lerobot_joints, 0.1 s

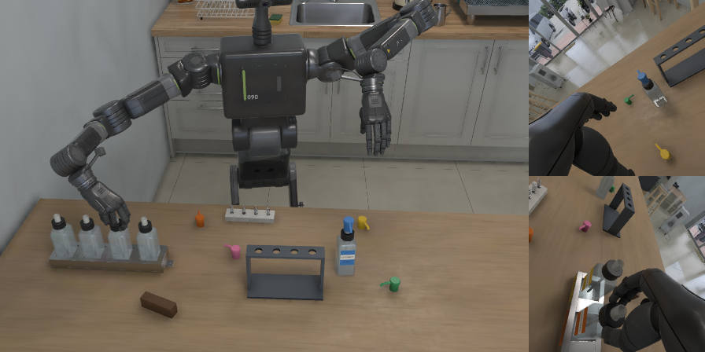R joints 63 58 -46 56 101 -85 -68, 515 -458 1024, -1 0 -100, 50 87 -1, 32, tips 15 23 125, 24 70 126, 6 70 125, -10 40 66, -22 39 59. L joints -15 124 27 125 90 -54 58, 407 275 1187, 0 0 -100, -100 0 0, 96, tips 15 12 123, 21 -106 124, 4 -106 125, -13 -107 122, -28 -104 102. Torso joints 374. Base. Camera 1732 -91 2014, -82 4 -57, 6 100 -2
{"right_j1.pos": 63.1, "right_j2.pos": 57.7, "right_j3.pos": -46.1, "right_j4.pos": 56.3, "right_j5.pos": 100.8, "right_j6.pos": -85.0, "right_j7.pos": -67.6, "right_grip.pos": 34, "right_thumb_x.pos": 15.2, "right_thumb_y.pos": 22.6, "right_thumb_z.pos": 124.9, "right_index_x.pos": 24.1, "right_index_y.pos": 70.3, "right_index_z.pos": 125.6, "right_middle_x.pos": 6.4, "right_middle_y.pos": 69.9, "right_middle_z.pos": 125.5, "right_ring_x.pos": -9.8, "right_ring_y.pos": 40.4, "right_ring_z.pos": 65.7, "right_little_x.pos": -21.5, "right_little_y.pos": 38.7, "right_little_z.pos": 59.3, "left_j1.pos": -15.5, "left_j2.pos": 123.9, "left_j3.pos": 27.5, "left_j4.pos": 125.5, "left_j5.pos": 90.1, "left_j6.pos": -54.4, "left_j7.pos": 58.3, "left_grip.pos": 100, "left_thumb_x.pos": 15.0, "left_thumb_y.pos": 12.0, "left_thumb_z.pos": 123.1, "left_index_x.pos": 21.1, "left_index_y.pos": -105.6, "left_index_z.pos": 124.2, "left_middle_x.pos": 4.0, "left_middle_y.pos": -106.2, "left_middle_z.pos": 125.3, "left_ring_x.pos": -12.6, "left_ring_y.pos": -106.9, "left_ring_z.pos": 121.5, "left_little_x.pos": -28.2, "left_little_y.pos": -104.4, "left_little_z.pos": 102.2, "t1.pos": 374.2, "forward.pos": 0.0, "left.pos": 0.0, "turn_left.pos": 0.0}

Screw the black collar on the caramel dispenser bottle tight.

{"right_j1.pos": 62.6, "right_j2.pos": 58.8, "right_j3.pos": -46.7, "right_j4.pos": 58.0, "right_j5.pos": 101.5, "right_j6.pos": -83.2, "right_j7.pos": -66.0, "right_grip.pos": 18, "right_thumb_x.pos": 15.7, "right_thumb_y.pos": 30.0, "right_thumb_z.pos": 123.3, "right_index_x.pos": 23.6, "right_index_y.pos": 67.3, "right_index_z.pos": 125.0, "right_middle_x.pos": 6.2, "right_middle_y.pos": 67.2, "right_middle_z.pos": 125.3, "right_ring_x.pos": -9.9, "right_ring_y.pos": 40.7, "right_ring_z.pos": 65.1, "right_little_x.pos": -20.9, "right_little_y.pos": 38.6, "right_little_z.pos": 59.5, "left_j1.pos": -15.4, "left_j2.pos": 123.9, "left_j3.pos": 27.5, "left_j4.pos": 125.5, "left_j5.pos": 90.2, "left_j6.pos": -54.5, "left_j7.pos": 58.2, "left_grip.pos": 100, "left_thumb_x.pos": 15.0, "left_thumb_y.pos": 12.0, "left_thumb_z.pos": 123.1, "left_index_x.pos": 21.1, "left_index_y.pos": -105.6, "left_index_z.pos": 124.2, "left_middle_x.pos": 4.0, "left_middle_y.pos": -106.2, "left_middle_z.pos": 125.3, "left_ring_x.pos": -12.6, "left_ring_y.pos": -106.9, "left_ring_z.pos": 121.5, "left_little_x.pos": -28.2, "left_little_y.pos": -104.4, "left_little_z.pos": 102.2, "t1.pos": 373.8, "forward.pos": -0.1, "left.pos": 0.0, "turn_left.pos": 0.0}
